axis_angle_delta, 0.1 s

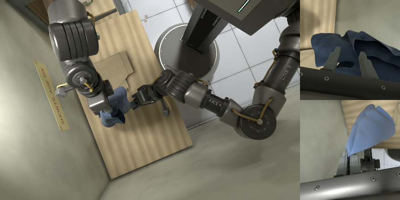R 649 -111 531, 26 38 -89, -51 -73 -46, 3. L 613 -68 343, 71 -38 -59, 45 -40 80, 43. Base. Camera 597 12 1226, -6 -4 -100, -54 84 0

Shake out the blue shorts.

right position: 0.0 0.0 0.0; rotation: -1.00 -0.03 0.06 0.1; gripper: 0.5
left position: 0.4 -0.1 -0.3; rotation: -0.73 0.36 0.58 4.6
base: 0.0 0.0 0.0
